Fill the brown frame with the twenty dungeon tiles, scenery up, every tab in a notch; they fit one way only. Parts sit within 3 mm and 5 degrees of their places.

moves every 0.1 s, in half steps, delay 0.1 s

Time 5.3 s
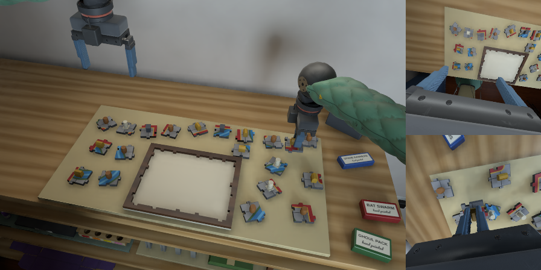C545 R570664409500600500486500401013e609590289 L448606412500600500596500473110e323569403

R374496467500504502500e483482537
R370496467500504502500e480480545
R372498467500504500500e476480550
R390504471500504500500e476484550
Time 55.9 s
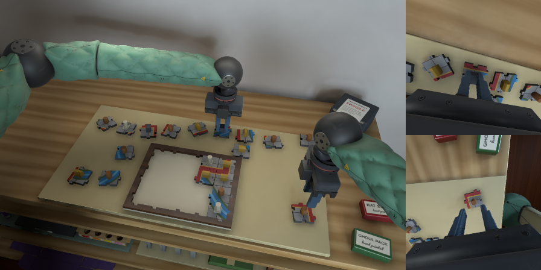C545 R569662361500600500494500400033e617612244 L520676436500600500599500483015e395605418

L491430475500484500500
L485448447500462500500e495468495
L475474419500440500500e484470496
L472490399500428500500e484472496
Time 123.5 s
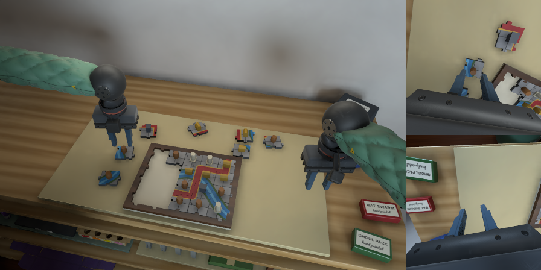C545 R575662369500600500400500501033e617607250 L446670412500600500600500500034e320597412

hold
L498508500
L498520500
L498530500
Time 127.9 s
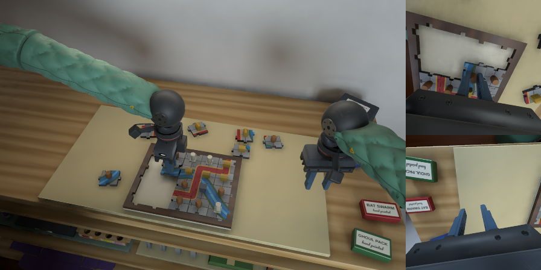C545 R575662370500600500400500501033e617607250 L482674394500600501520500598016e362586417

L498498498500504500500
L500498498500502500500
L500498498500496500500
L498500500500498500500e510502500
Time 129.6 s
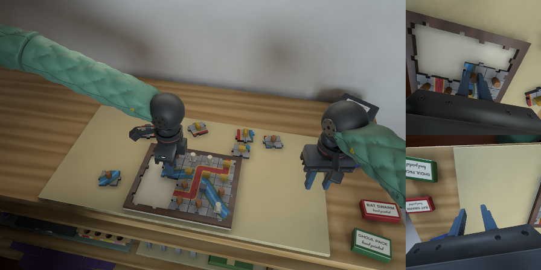C545 R575662370500600500400500501033e617607250 L482676394500600500521499598025e363587417

L498496498500500500509
L498484498
L498468500
L498454500
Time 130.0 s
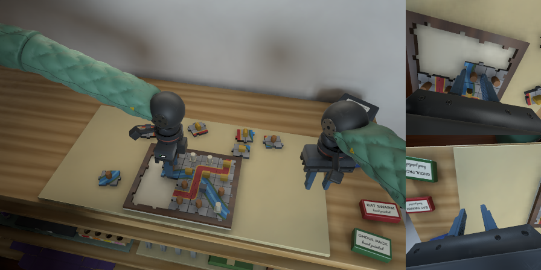C545 R575662370500600500400500501033e617607250 L482674394500600500521500598034e363587417

L503450503500504500500
L523462515500518500500
L544482531500534500500
L573494549500554500500e572526508
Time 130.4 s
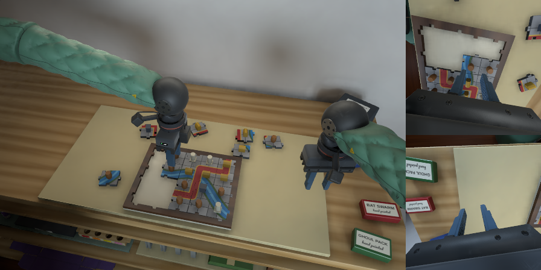C545 R575662369500600500400500501033e617607250 L486666396500600500530500595034e363583416

L594496564500570500500
L603498569500576500500
R497496497 L603498569502578498500
L607496571502580498500
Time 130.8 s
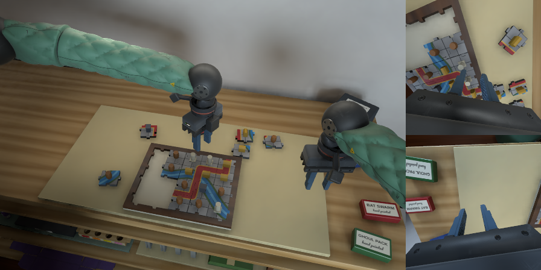C545 R575662370500600500400500501033e617607250 L507666410499600499573501568034e379590418

L603496572502580498500
L601500570500576498500e613542482
L592504564500570498500
L569510546502554498500
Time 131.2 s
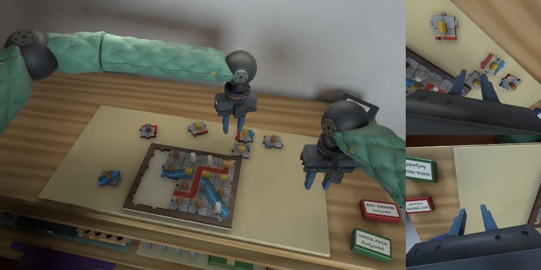C545 R575662370500600500400500501033e617607250 L530666426500600499599501517034e401598416

L544514531502536498500
L519510515502516498500
L505504503502506498500
hold
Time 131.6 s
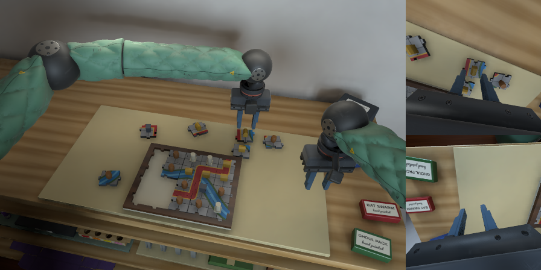C545 R575662370500600500400500501033e617607251 L538669432500600500600500494034e412603413

hold
hold
L498508500
L498520500
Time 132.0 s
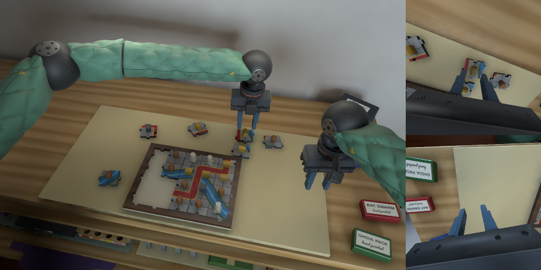C545 R575662369500600500400500501033e617607250 L539670431500600500600500493034e413603413

L498530500500498500500
L498530500
L497522497
L497512497
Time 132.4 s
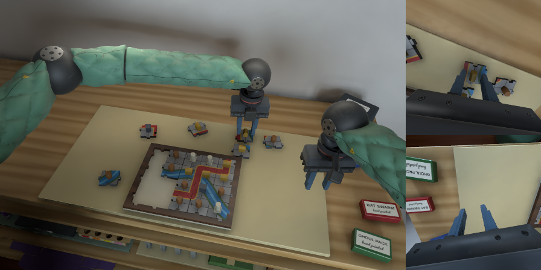C545 R575662370500600500400500501033e617607250 L539676432500600500600500494034e413607413

hold
L498498500
L498498500500500500466
hold
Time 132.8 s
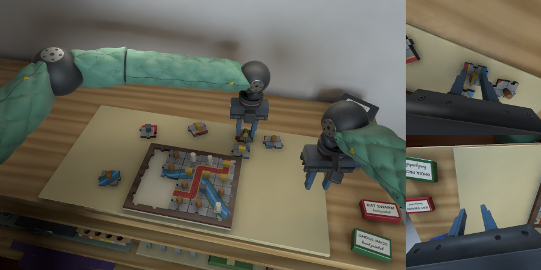C545 R575662369500600500400500501033e617607250 L539678432500600500600500494034e413608413

hold
hold
hold
hold
L496478499
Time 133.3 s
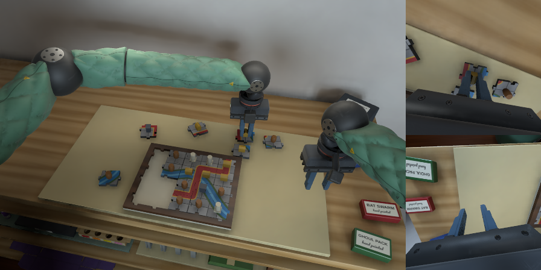C545 R575662369500600500400500501033e617607250 L539678432500600500600500494013e413608413

L497458497
L490438491500496500500
L479432483500488500500
L455448463500470500500
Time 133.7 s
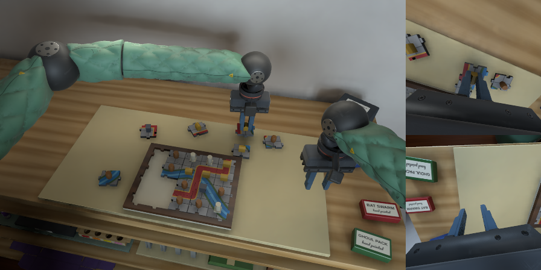C545 R575662369500600500400500501033e617607250 L537669431500600500600500497013e412604413

L433472442500454500500
L415492430500444500500e431472513
L407496422498436500500
L404496417498434500500
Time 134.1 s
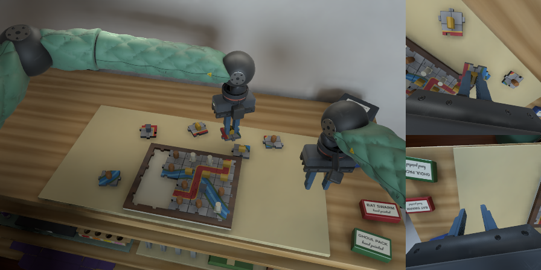C545 R575662370500600500400500501033e617607250 L522664418500600501595499532013e398595416

L406498417498436502500
L404498417498434502500
L406498419498434500500e434472500
L404498419498434500500e437472496
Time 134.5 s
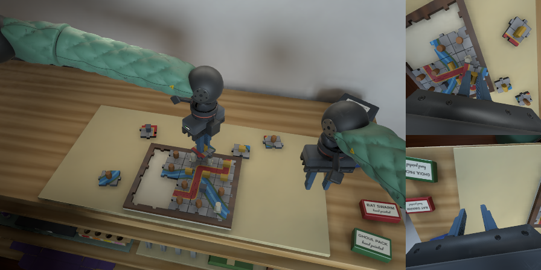C545 R575662369500600500400500501033e617607250 L502664400500600501568499573013e380588417

L407500422498438502500e444474493
L419508430498446502500
L437516445500456502500
L459528464500470500500
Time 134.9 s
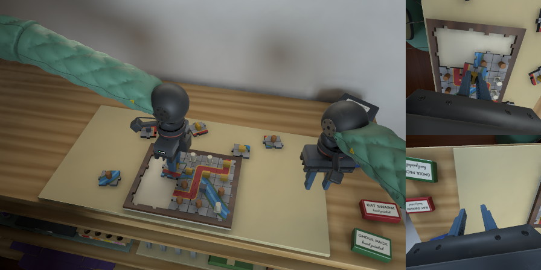C545 R575662369500600500400500501033e617607250 L484665385500600500531500595013e365581415

L478532481500486500500
L490530491
L497524497500498500500
L498514500
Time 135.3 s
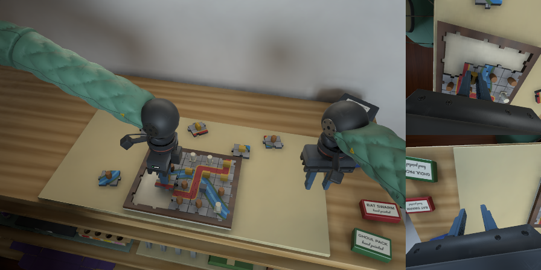C545 R575662370500600500400500501033e617607250 L480672382500600500521500598013e363582416

hold
L497498497
hold
hold
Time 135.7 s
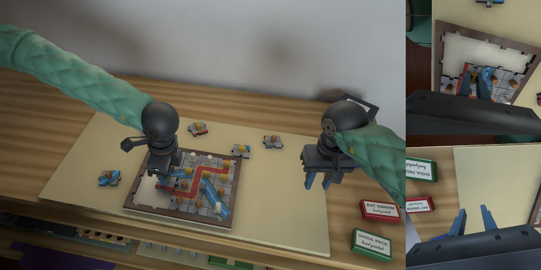C545 R575662369500600500400500501033e617607250 L479673382500600500520500598013e363583416

hold
L498500500
L498502500498500500500
hold
L498500500500498500500
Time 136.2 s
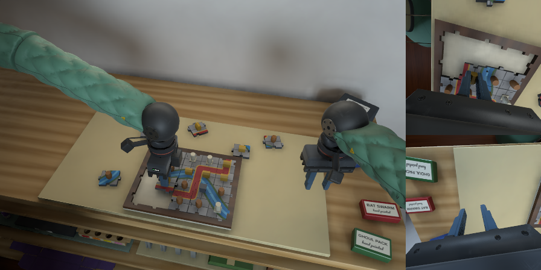C545 R575662369500600500400500501033e617607250 L480674382500600499520501598013e363584417

L498498498500500500500
L498498498500504500500
L500498498500502500500
L500500500500496500500
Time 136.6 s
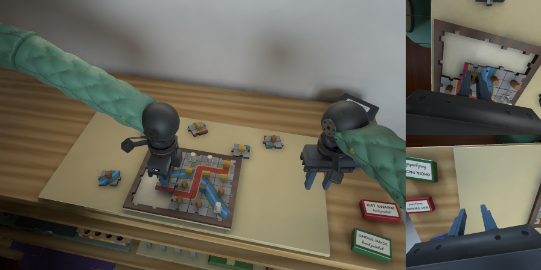C545 R575662369500600500400500501033e617607250 L480674382500600499521501598013e363584417

L498500502500498498500
L498500502500504498500
L496500499
L498504498500500500500
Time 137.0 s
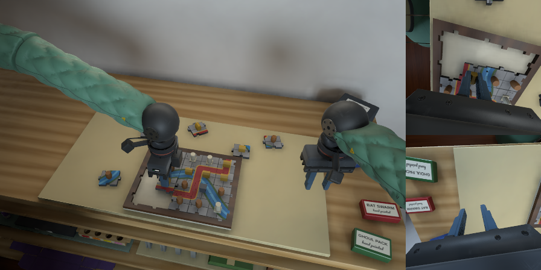C545 R575662369500600500400500501033e617607250 L480675382500600499521500598013e363585417

L498506498500498500500
L498506498e512504501
hold
hold
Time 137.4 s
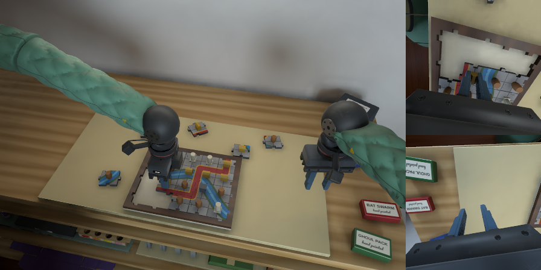C545 R575662370500600500400500501033e617607250 L480676382500600500520500598013e364585417

hold
L497498497500500500510
L497498497500500500509
hold
L498498500
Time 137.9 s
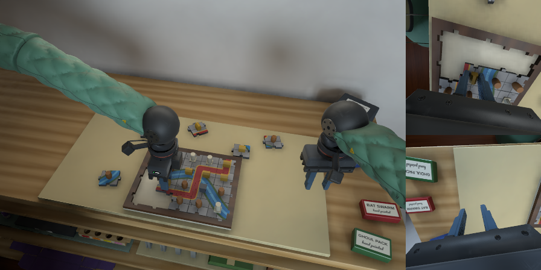C545 R575662369500600500400500501033e617607250 L480676381500600500521500598023e364585417

L498496500500500500511
L498484500
L498470500
L498454500
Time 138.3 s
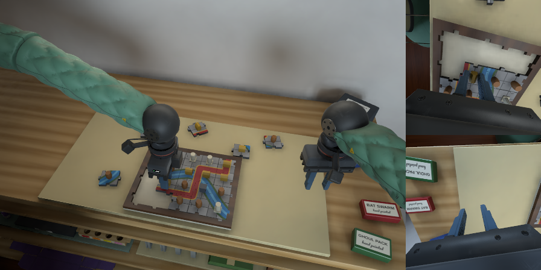C545 R575662370500600500400500501033e617607250 L480674382500600500521500598032e364584417

L495448505500504500500
L488460528500522500500
L479482557500540498500
L468494585500560500500e453532508
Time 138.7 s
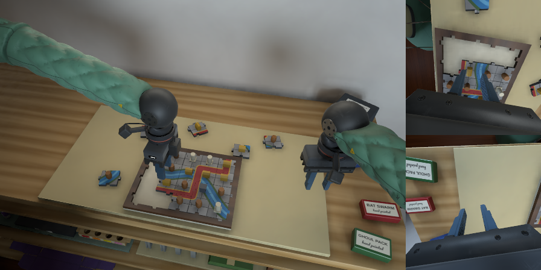C545 R575662369500600500400500501033e617607250 L478666386500600500532500595034e360581415

L460498606500576500500e447538507
L458496614500582500500e447542507
L458496614502582500500e454542506
L458498614502584500500e464538504
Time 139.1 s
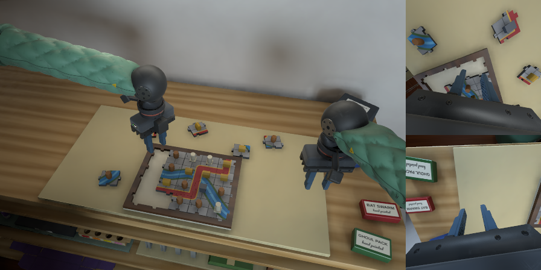C545 R575662370500600500400500501033e617607250 L470666409500600499577500563034e347588416

L458502612502582500500e469538503
L463508598502570500500e476540505
L474514568500550500500e488534506
L485514538500532500500e503520505
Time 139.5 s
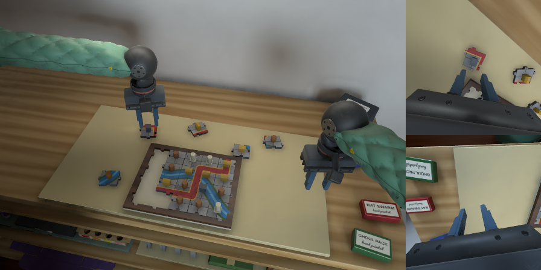C545 R575662370500600500400500501033e617607250 L462667432500600500599500513034e338596417

L492508517502514500500e505512503
L497500503
hold
hold
L497510497
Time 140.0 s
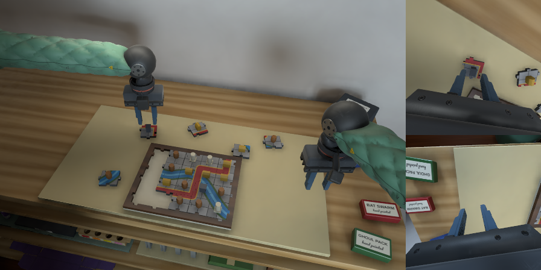C545 R575662369500600500400500501033e617607250 L461669436500600500600500503034e337598417

L497522497
L497530497
L498532498
L498524498
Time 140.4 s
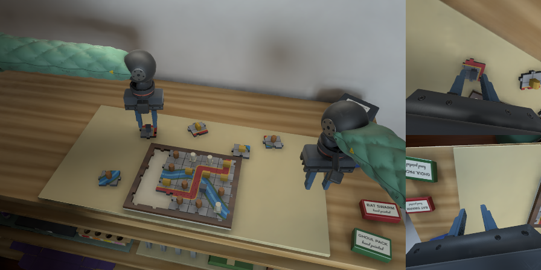C545 R575662370500600500400500501033e617607250 L461674435500600500600500503034e337600417

L498512498
L497504497
hold
hold
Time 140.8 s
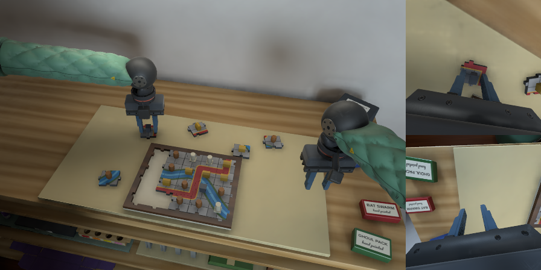C545 R575662369500600500400500501033e617607250 L461678435500600500600500503034e337602418

L498498500500500498466
hold
L498498500500500500500
hold
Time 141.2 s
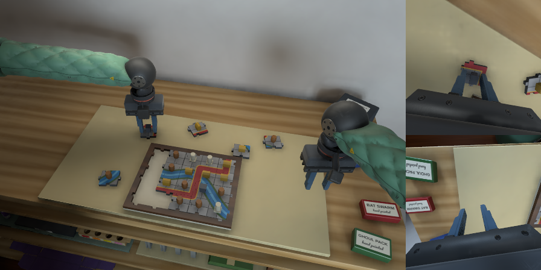C545 R575662369500600500400500501033e617607250 L461678435500600500600500503021e337603418

hold
hold
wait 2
L498480500
L498460498
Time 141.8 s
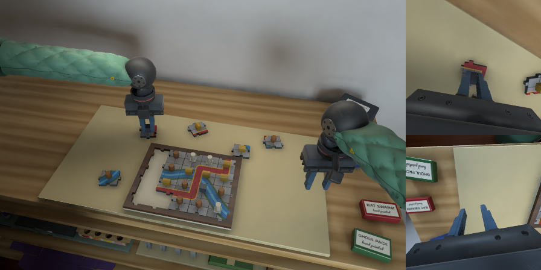C545 R575662369500600500400500501033e617607250 L461678435500600500600500503015e337603418

L501438488500494500500e507474497
L504430472500486500500e509466496
L511450441500468500500e517470498
L520476410500448500500e527474500
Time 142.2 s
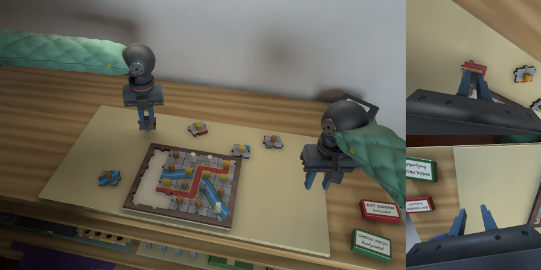C545 R575662369500600500400500501033e617607250 L462665431500600500599500512015e337596417

L528492387500436500500e536476502
L530496378498430500500e545474502
L529498373498428500500e551472501
L529496373498428500500e557470501
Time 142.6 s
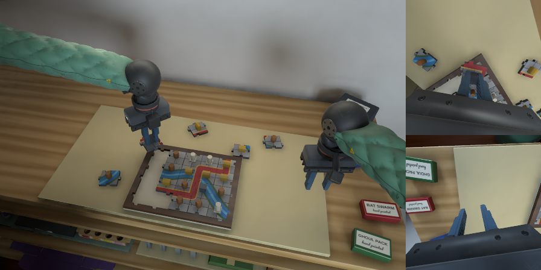C545 R575662369500600500400500501033e617607250 L468664406500600500582500558015e343589416

L529498373498428500500
L528498377500428500500
L525506391500436500500
L520516412500450498500e562484498
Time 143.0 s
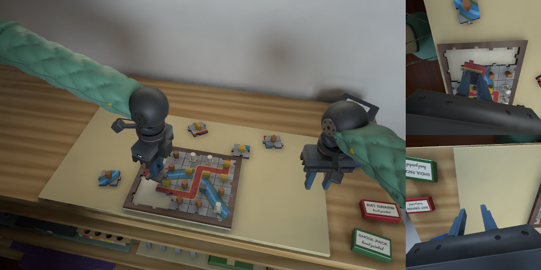C545 R575662369500600500400500501033e617607250 L475664379499600501541500591015e356581415

L510526447498470498500e543500501
L504530474498484500500
L500528490
L499522496
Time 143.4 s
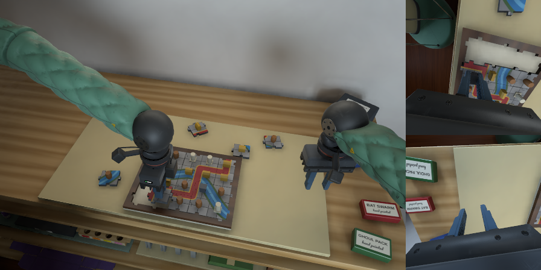C545 R575662370500600500400500501033e617607251 L477670369500600500521500598015e365579415

L498512498
L498504500
hold
hold
